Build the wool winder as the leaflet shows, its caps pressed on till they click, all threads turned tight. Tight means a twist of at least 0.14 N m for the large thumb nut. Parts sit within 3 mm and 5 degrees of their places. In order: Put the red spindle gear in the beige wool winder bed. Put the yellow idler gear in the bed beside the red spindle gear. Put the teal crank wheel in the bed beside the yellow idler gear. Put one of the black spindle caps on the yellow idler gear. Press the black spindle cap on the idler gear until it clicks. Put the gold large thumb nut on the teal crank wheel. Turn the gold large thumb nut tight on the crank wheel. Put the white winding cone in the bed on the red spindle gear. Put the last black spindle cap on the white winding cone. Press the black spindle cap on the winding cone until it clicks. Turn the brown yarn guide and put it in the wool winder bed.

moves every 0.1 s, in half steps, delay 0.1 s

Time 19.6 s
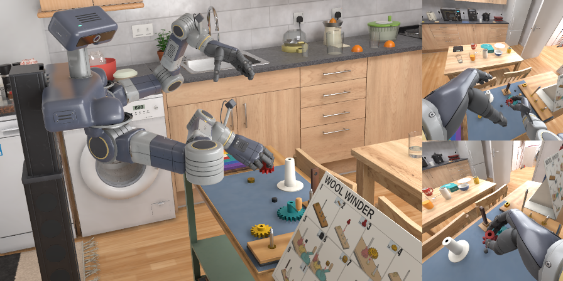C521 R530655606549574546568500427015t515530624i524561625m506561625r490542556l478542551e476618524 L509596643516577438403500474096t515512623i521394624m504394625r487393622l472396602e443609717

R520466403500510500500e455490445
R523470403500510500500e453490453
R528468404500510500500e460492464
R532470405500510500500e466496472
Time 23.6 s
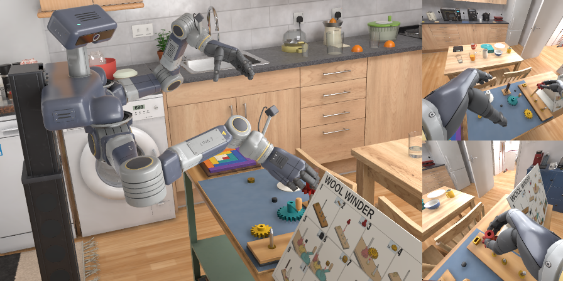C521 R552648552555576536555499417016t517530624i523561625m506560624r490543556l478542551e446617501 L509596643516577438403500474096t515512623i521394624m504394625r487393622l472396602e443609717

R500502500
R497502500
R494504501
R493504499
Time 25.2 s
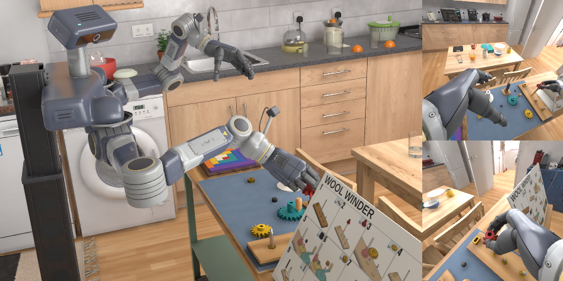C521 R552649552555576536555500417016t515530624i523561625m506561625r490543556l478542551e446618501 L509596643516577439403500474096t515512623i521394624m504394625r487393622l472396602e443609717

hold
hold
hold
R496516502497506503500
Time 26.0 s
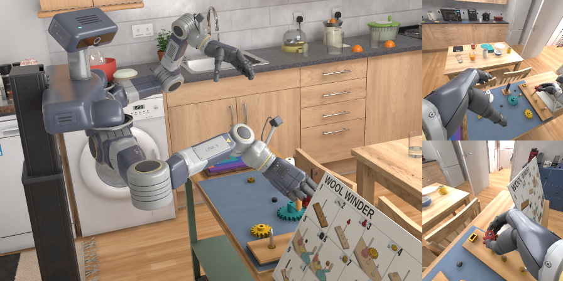C521 R552658552554578532550500414016t514530624i523561625m506561625r490543556l478542551e449620502 L510596643516577439403500474096t515512623i521394624m504394625r487393622l472396602e443610717

R494576501e537540525
R494576501
R497572500
R497554500
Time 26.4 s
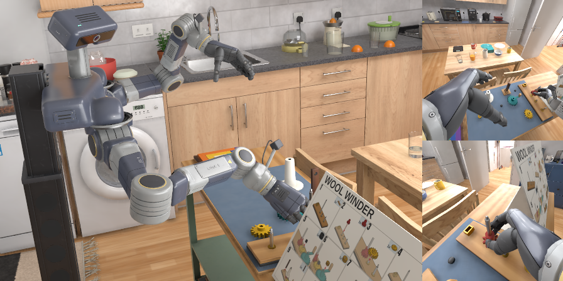C521 R552674552554578532551500414016t514530624i523561625m506561625r490543556l478542551e449629503 L510596643516577439403500474096t515512623i521394624m504394625r487393622l472396602e443609717

R494538501e538520526
R494524501
R497512500
R497506500
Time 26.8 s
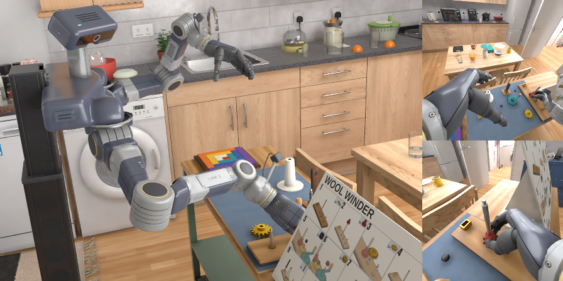C521 R552682552554578532551500414016t514530624i523561625m506561625r490543556l478542551e449634504 L509596643516577439403500474096t515512623i521394624m504394625r487393622l472396602e443609717

hold
hold
Rt501511497i499494498m500496499
Rt499500500i500499500m500499500
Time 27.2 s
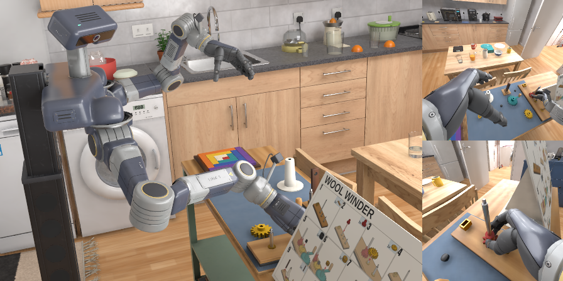C521 R552682552554578532551500414016t515530624i523561625m506561625r490543556l478542551e449634504 L509596643516577439403500474096t515512623i521394624m504394625r487393622l472396602e443609717

Rt500498500i500501500m500502500
Rt500497500i500503500m500503500
Rt500497500i500504500m500504500
Rt500493500i500509500m500509500r500499502l500499501
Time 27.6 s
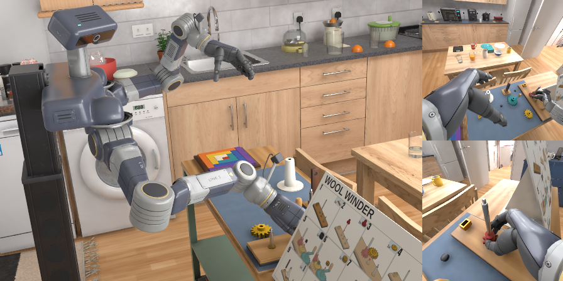C521 R552682552554578532551500414021t514528624i524564626m506563625r490543556l478542551e449634504 L510596643516577439403500474096t515512623i521394624m504394625r487393622l472396602e443609717

Rt501486500i500515500m500516500r500497503l501497503
Rt501489500m500513500r500498506l500498504
Rr500499504l501499506
Rr500500503l500499505
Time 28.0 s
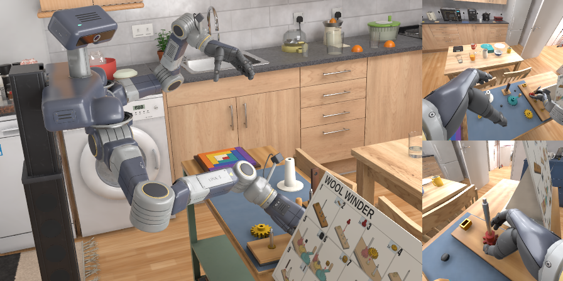C521 R552682552554578532551500414049t515515624i524579626m506579625r490540561l478540555e449634504 L509596643516577439403500474096t515512623i521394624m504394625r487393622l472396602e443609717

Rr500500502
Rr500500502l500500502
R488498498r500500502
R477492494r500500502l501500501
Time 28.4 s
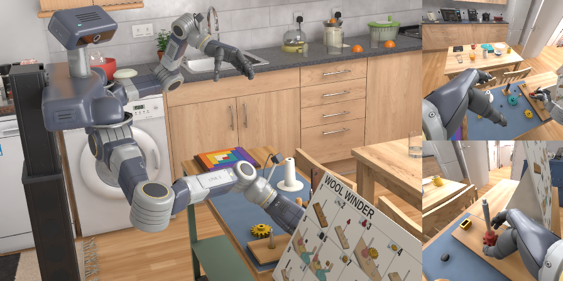C521 R552682552554578532551500414050t515514624i524580626m506579625r490540563l478539559e449634504 L510596643516577439403500474096t515512623i521394624m504394625r487393622l472396602e443609717

R463478495496500505500r500500502
R445462504491500514500r500500502e534464510
R438456516487500523500e551446516
R440456529483498527500e568444528
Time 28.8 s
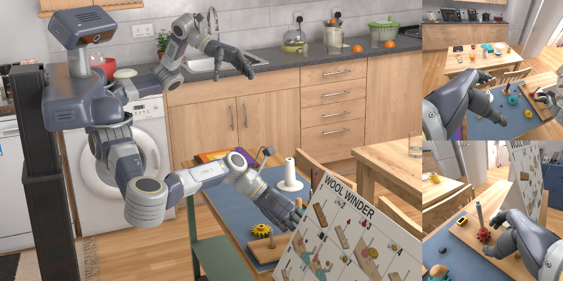C521 R543676552549583528550500414050t515514624i524580626m506579625r490540566l479539560e446630502 L509596643516577439403500474096t515512623i521394624m504394625r487393622l472396602e443609717

R447460539483498530500e580450538
R450466545483498530500e589456550
R452474549483498530500
R451482553483498530500
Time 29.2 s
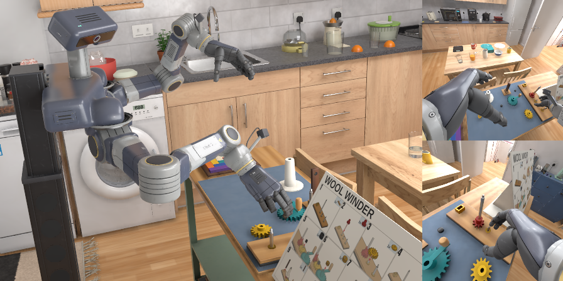C521 R531669560529594517551500414050t515514624i524580626m506579625r490540566l479539560e454618505 L510596643516577439403500474096t515512623i521394624m504394625r487393622l472396602e443609717

R456502554482498532500
R460530552483498530500e591496585
R471546541485498524500e576490578
R485544521489500517500e557494565
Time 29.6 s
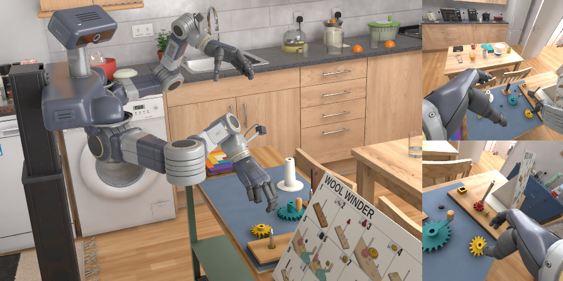C521 R522672570507600505553500415050t515514624i524580626m506579625r490540566l479539560e468613516 L509596643516577439403500474096t515512623i521394624m504394625r487393622l472396602e443609717

R492532506494500511500e539504547
R494520501498500506500
R497508500
hold
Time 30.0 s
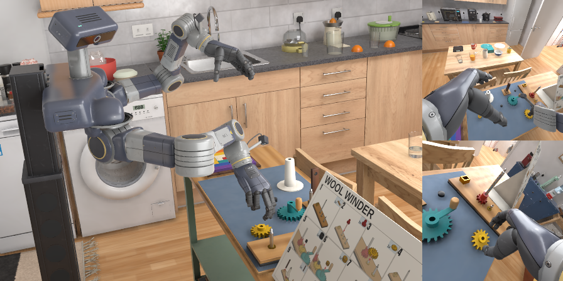C521 R521678572500600500553500415050t515514624i524580626m506579625r490540566l479539560e474612522 L509596643516577439403500474096t515512623i521394624m504394625r487393622l472396602e443609717

R496502502
hold
hold
R496514499t500505500i500495500m500495500
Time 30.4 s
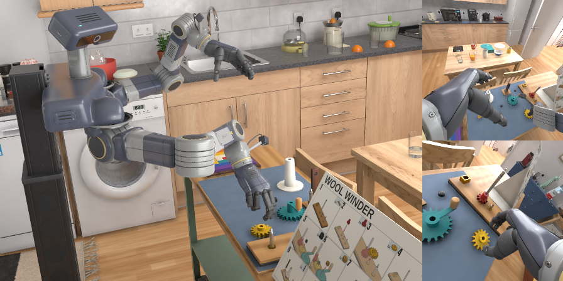C521 R521678572500600500553500415050t515514624i524580626m506579625r490540566l479539560e474612522 L509596643516577439403500474096t515512623i521394624m504394625r487393622l472396602e443609717

R496530499
R497538500t500505500i500494500m500495500
R496536502t500504500i500494500m500495500
R494532501t500504500i500494500m500495500
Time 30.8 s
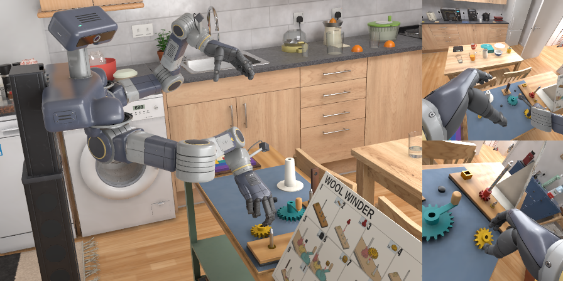C521 R521685572500600500553500415038t515520624i524573626m506573625r490540566l479539560e474616522 L509596643516577439403500474096t515512623i521394624m504394625r487393622l472396602e443609717

R496526499t500504500i500494500m500495500
R497518500t500504500i500494500m500495500e521512528
R497508500t500504500i500494500m500495500
Rt500504500i500494500m500495500
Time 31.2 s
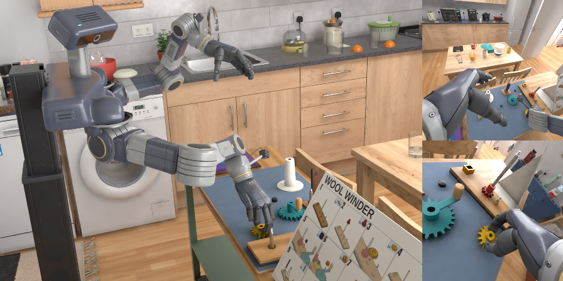C521 R521689572500600500553500415028t515524624i524566626m506567625r490540566l479539560e475618522 L509596643516577439403500474096t515512623i521394624m504394625r487393622l472396602e443609717

R494504501t500504500i500493499m500495500
Rt500505500i500493499m500495500
Rt499505500i500495500m500495500
Rt499505500i500499500m500501500
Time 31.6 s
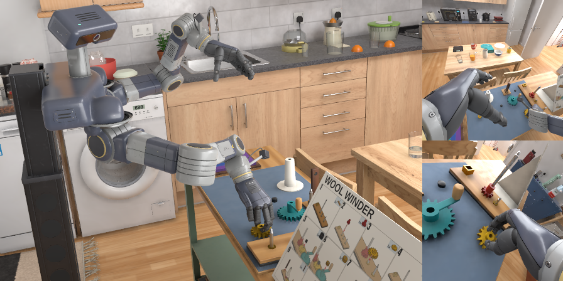C521 R521689572501600500552500415019t516528625i524561626m506562625r490540566l479539560e475618522 L509596643516577439403500474096t515512623i521394624m504394625r487393622l472396602e443609717

Rt500504499i499497499m500498499
R496500502t501510497i499494498m500495498r500501498l500501498
R497486500t501516494i498490496m499491496r500500497l501500497
R501466496t501517494i498490496m499491496r500500497
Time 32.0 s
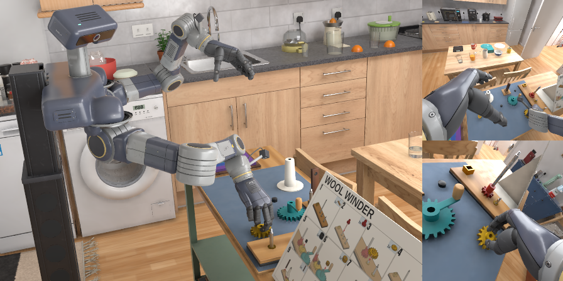C521 R521689572500600500553500415016t515529624i524560626m507562625r490540565l479539558e475618522 L509596643516577439403500474096t515512623i521394624m504394625r487393622l472396602e443609717

R514448480t501512497i499493498m499493498r500500497l501500497
R529440464r500500497e503472505
R545446449500502500500r500500497l500500498e502472504
R555460439500504500500r500500497l500500498e505486507
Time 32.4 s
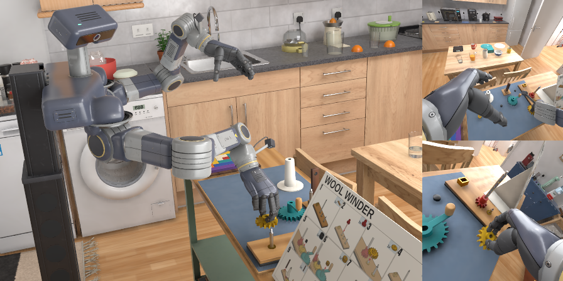C521 R526678566500600500553500415015t515529624i524559625m506561626r490540561l479539555e472612520 L509596643516577438403500474096t515512623i521394624m504394625r487393622l472396602e443609717

R557476433500508500500e514498517
R555488436500510497500r500501497l500501498e522506523
R539496452500508497500t502515496i498493498m500493497l500501498
R524502471t502517495i498492497m500492496
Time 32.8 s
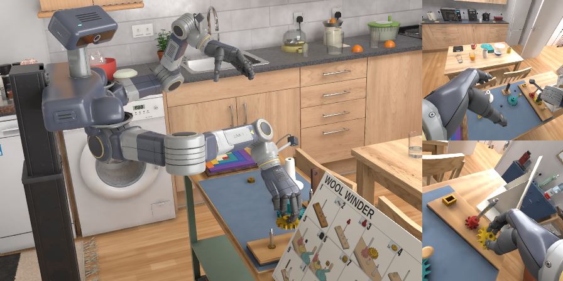C521 R540673552500600500547500412015t515529624i524559626m506561626r491541558l479540552e468608516 L510596643516577439403500474096t515512623i521394624m504394625r487393622l472396602e443609717

R510506485501502498500t502515496i498493498m500493497r499501499l500501499
R502506494t502513497m500494498
R497504500498502499500i499494498r499501499l500501499
R496502502m500494497r500502499
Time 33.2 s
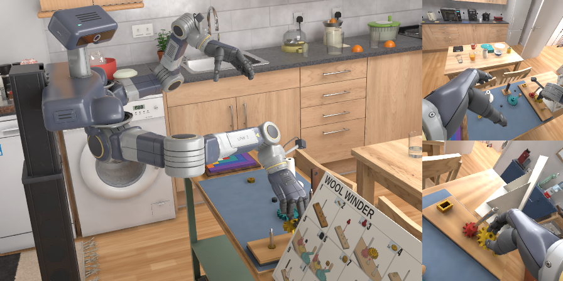C521 R542674549501600500546500411015t515529625i523559626m506561626r490541557l478541551e468609516 L509596643516577439403500474096t515512623i521394624m504394625r487393622l472396602e443609717

hold
hold
R494506501
R494510501
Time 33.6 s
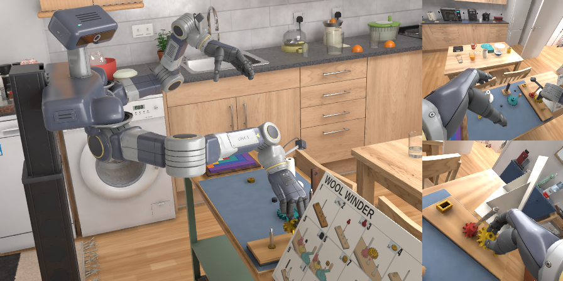C521 R542675550501600500546499411015t515529625i524559626m506561625r490543556l478542551e469610516 L509596643516577439403500474096t515512623i521394624m504394625r487393622l472396602e443609717

R494512501
R496512502
R496512502
R497510500
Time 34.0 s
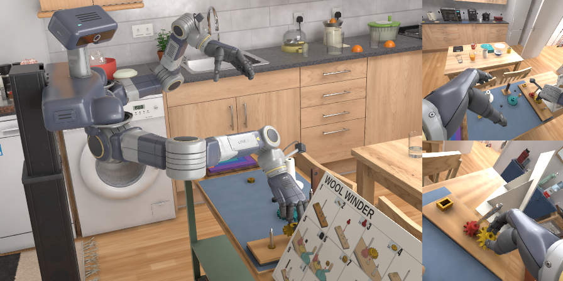C521 R542678550501600500546499411015t515529625i524559626m506561625r490543556l478542551e469611516 L510596643516577439403500474096t515512623i521394624m504394625r487393622l472396602e443609717

R496510499
R494510501
hold
hold
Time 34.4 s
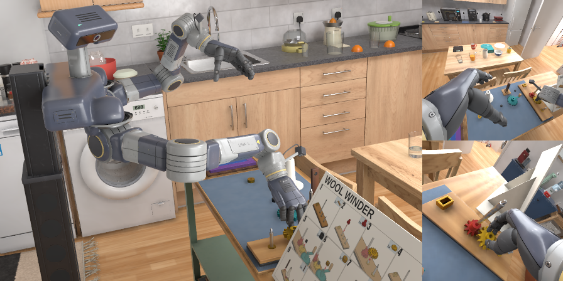C521 R542679550501600500546499411015t515529625i524559626m506561625r490543556l478542551e469612516 L509596643516577439403500474096t515512623i521394624m504394625r487393622l472396602e443609717

hold
R497502500503508500500
R496506499503514500500
R496510499502510501500
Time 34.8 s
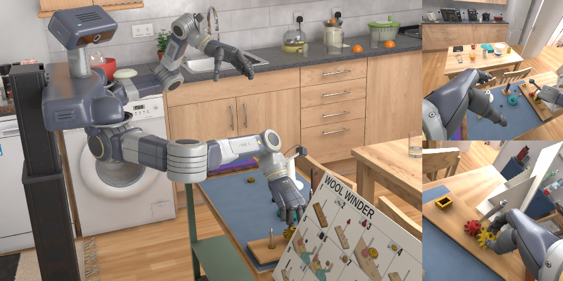C521 R542680549501600501541500409015t515529625i524559626m506561625r490543556l478542551e470613517 L509596643516577439403500474096t515512623i521394624m504394625r487393622l472396602e443609717

R497510500
R496512499e530514533
R494512501e532512537
R496512502
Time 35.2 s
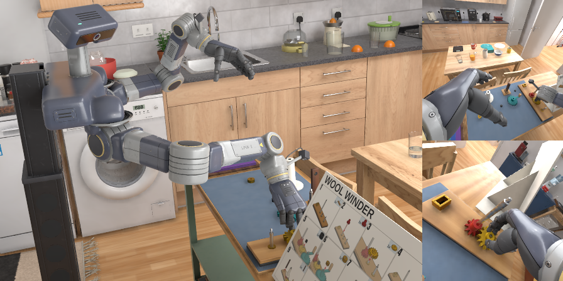C521 R542682549500600501539501408015t515529625i524559626m506561625r490543556l478542551e470614517 L510596643516577439403500474096t515512623i521394624m504394625r487393622l472396602e443609717

R496508502
hold
R494502501
hold
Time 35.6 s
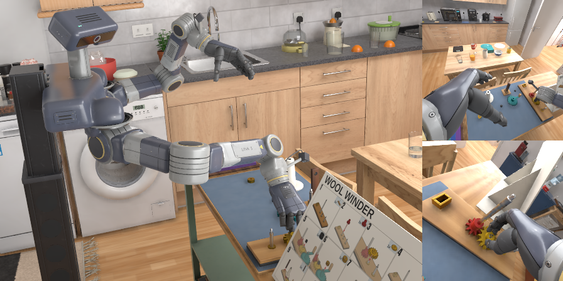C521 R542684550500600501539501408015t516530625i524559626m506561625r490543556l478542551e470614518 L509596643516577439403500474096t515512623i521394624m504394625r487393622l472396602e443609717

Rt501514496i499493498
Rt501516495i498491497m500492497
Rt501518494e526548529 Le509514492
R497502500e523582529
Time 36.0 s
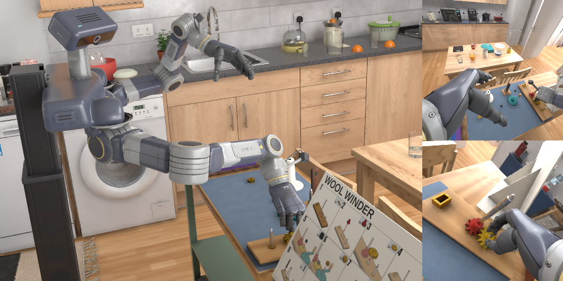C521 R542684550501600501540500408015t515530625i524559626m507561625r490543556l478542551e470614518 L509596643516577439403500474096t515512623i521394624m504394625r487393622l472396602e443609717

Rt502516495e519588531
R494502501t502517494m499491496e518586538
Re517586545
Re518578551
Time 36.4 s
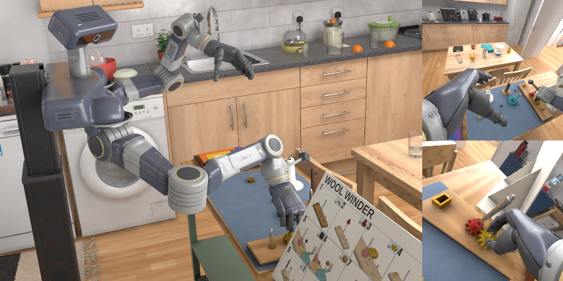C521 R542684550500600501539501408015t515530624i524559626m506561625r490543556l478542551e468636519 L509596643516577439403500474096t515512623i521394624m504394625r487393622l472396602e443609717

Rt502517495e518568554
Re518562556
Re519558562
Re520542558
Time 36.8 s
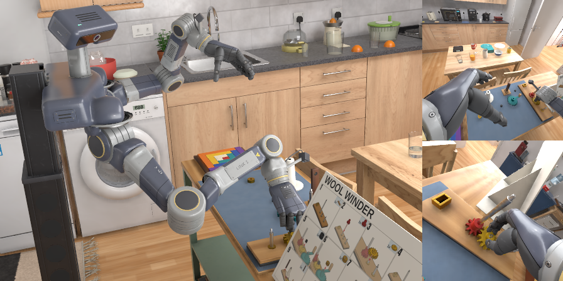C521 R542684549500600501539501408015t515530624i524559626m506561625r490543556l478542551e466652525 L509596643516577439403500474096t515512623i521394624m504394625r487393622l472396602e443609717

hold
hold
Rt502516495m500492497
Rt501507499i499496499m500496499
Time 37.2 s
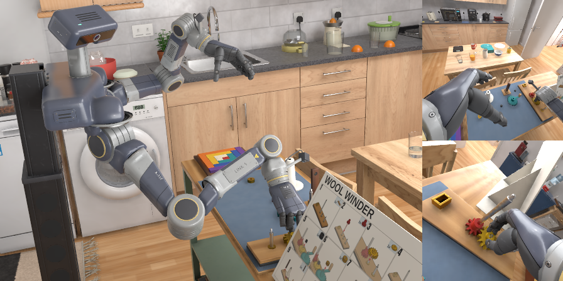C521 R542684549500600501539501408015t515530624i524559626m506561625r490543556l478542551e465655527 L509596643516577439403500474096t515512623i521394624m504394625r487393622l472396602e444609717

Rt500499500i500501500m500501500
Rt500498500i500502500m500502500
Rt500498500i500503500m500503500
Rt500497500i500504500m500504500
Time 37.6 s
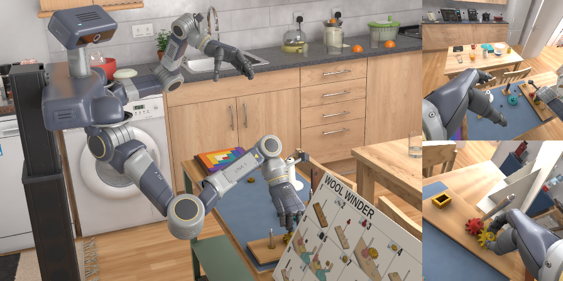C521 R542684550500600501539501408019t515527624i524561626m506563625r490543556l478542551e465655527 L509596643516577439403500474096t515512623i521394624m504394625r487393622l472396602e443609717

Rt500492500i500514500m500510500r500499502l500499501
Rt500489500i500517500m500515500r500498506l501498505
Rt500490500i500517499m500514500r500499505l500499504
Rt500492500i500512499m500510500r500499503l500499503
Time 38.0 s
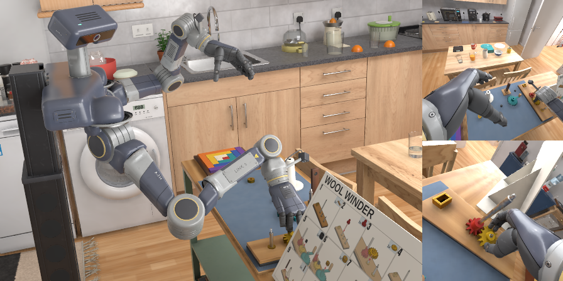C521 R542684550500600501539501408040t515519624i524575625m506575625r490541560l479540554e465655527 L509596643516577438403500474096t515512623i521394624m504394625r487393622l472396602e443609717

Rt500498500i500502500m500503500r500500502l500500502
R496490499t500502500i500496501m500497500r500500502
R494474501i500494501m500495500r500500502l500500502
R493448502502498494500t500503500r500500502
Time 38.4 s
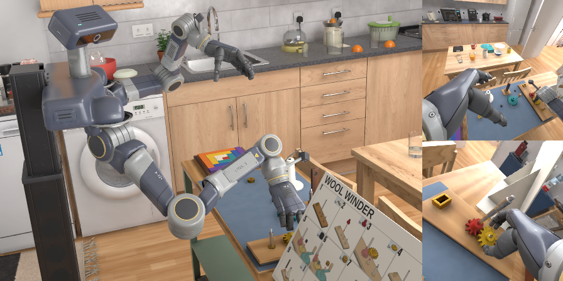C521 R542681550500600501539501408046t515517624i524577626m506577625r490541563l478540557e466654527 L510596643516577439403500474096t515512623i521394624m504394625r487393622l472396602e443609717

R489424504506498487500i500498500r500500502l500500502
R486410504508498481500r500500502
R485402503511498478500e524466502
R483400504513496475500r500499501l501500501e523464501
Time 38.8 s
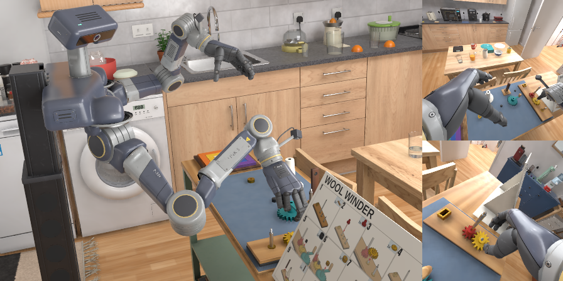C521 R540662550514599507541500409042t515518624i524576626m506576625r490541565l478540559e466649524 L509596643516577439403500474096t515512623i521394624m504394625r487393622l472396602e443609717

R485398503513496472500r500499501e522468502
R483398504514496470500e522470505
R483400504514498470500l500499501e522470508
R483400504514498470500e524470509
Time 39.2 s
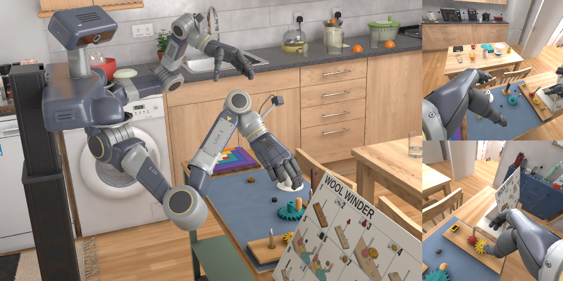C521 R539642551533593516543500410042t515518624i524576626m506576625r490540566l479540559e466645521 L509596643516577439403500474096t515512623i521394624m504394625r487393622l472396602e444609717

R485400506514496470500e523462506
R485402506513496475500e518444494
R483402504513496477500e507422479
R485418503510498482500e504424483
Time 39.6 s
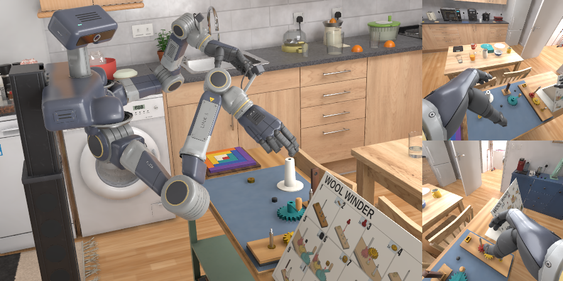C521 R536617553552581527546500411042t515518624i524576626m506576625r490540566l478539560e466632515 L510596643516577438403500474096t515512623i521394624m504394625r487393622l472396602e444609717

R487442503507498488500e503444490
R493466502505498494500e509460502
R496484502503500497500e514476509
R496496502e515488510
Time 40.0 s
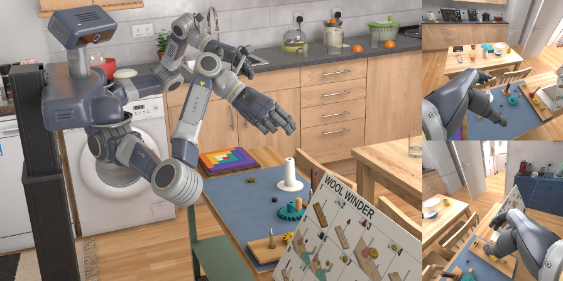C521 R536608553557577530546500411042t515518624i524576626m506576625r490540566l478539560e463624511 L509596643516577439403500474096t515512623i521394624m504394625r487393622l472396602e444609717

hold
hold
R494498501
hold
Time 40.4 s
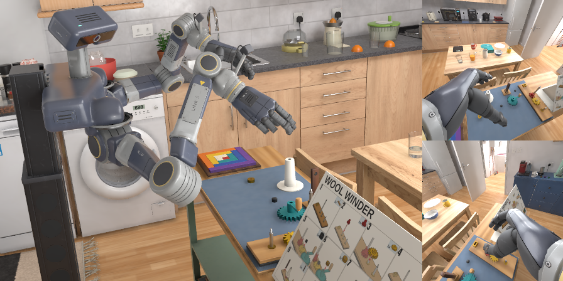C521 R535608554557577529546500411042t515518624i524576626m506576625r490540566l478539560e462622511 L509596643516577439403500474096t515512623i521394624m504394625r487393622l472396602e444609717

hold
Li501500500r500513502l500503502
Li502500500m501500500r500540494l502524507
Li502500500m502500500r502561468l506556494
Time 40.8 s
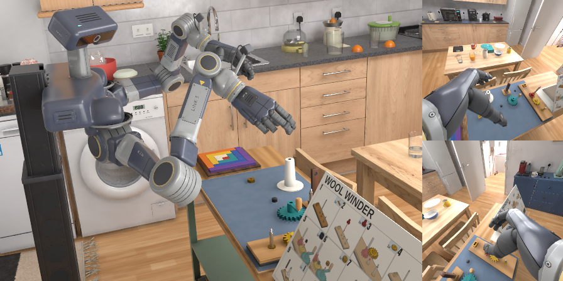C521 R535608554557577529546500411042t515518624i524576626m506576625r490540566l478539560e462622511 L509596643516577439403500474096t515512623i522394624m504394625r487401623l472398603e444610717

Lr503551450l507561465
Lr502524453l504538454
Lr501504474l501509465
Ll500500488
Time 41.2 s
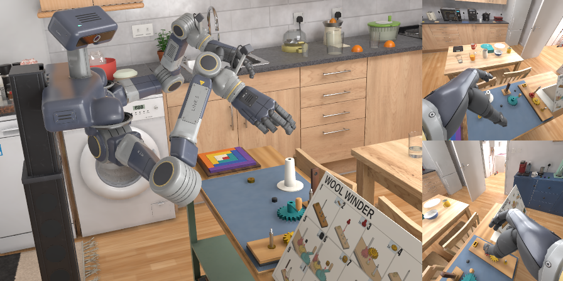C521 R535608554557577529546500411042t515518624i524576626m506576625r490540566l478539560e462622511 L509596643516577439403500474096t515512623i523394624m506394625r490460571l478463569e444610717

Lt500499501i501503501m500502500l501499495
L501508496t500490501i501513501m500510500
L508524491t500488501i500515501m500512500
L518546478t500485501i500512500m500512500
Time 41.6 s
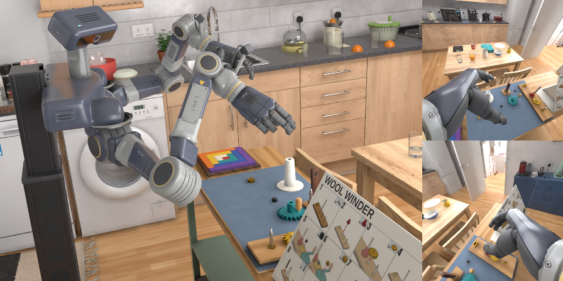C521 R535608554557577529546500411042t515518624i524576626m506576625r490540566l478539560e462622511 L510597642516577439403500474090t515506624i524404626m506400625r490459566l479461560e444610717

L528568466500498500500t500487500i500510500m500512500e519546480
Re520496517 L532580459500496500500t500488500i500504500m500512500e519548477
L531584456500496500500t500494500i500504500m500505500e520552470
L530584454500496500500t500496500i500504500m500505500e521552465
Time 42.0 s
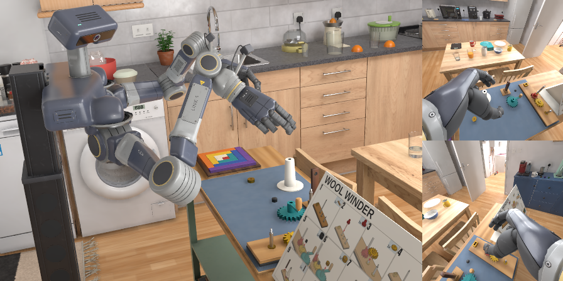C521 R536608554557577529546500411042t515518624i524576626m506576625r490540566l478539560e462622510 L518612635517577439404500473061t515490624i524414626m506415625r490459566l479461560e446617714

L530584454500494500500e519548464
L531586456500494500500t500496500i500501500r500500499l500500499e518546463
L533584454500496500500t499500500i500501500r500501500
L531584456500496500500
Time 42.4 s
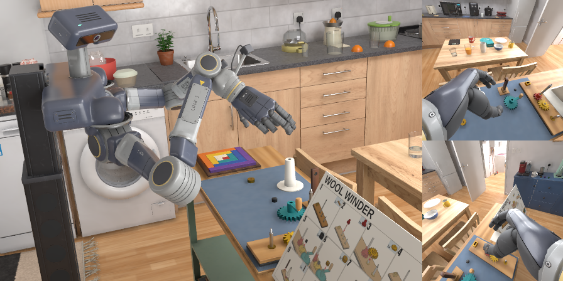C521 R535608553557577529546500411042t515518624i524576626m506576625r490540566l478539560e462622510 L526631625519578440405500469054t515487624i524418626m506418625r490460566l479461560e450626708

L530584454501494498500t500501500
L530584454501494498500e515534450
L530586454500496500500r500499500e515528447
L530584454500496500500
